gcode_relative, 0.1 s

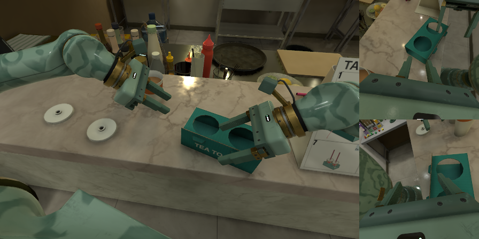R 354 24 123, -23 72 -65, 97 22 -10, 92. L 393 199 147, 33 -66 -68, -93 -36 -11, 36. Base. Head 24 49. Camera 110 32 457, 60 26 -76, 40 -91 0

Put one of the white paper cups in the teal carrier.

M100 (base) -7.4 11.8 3.0
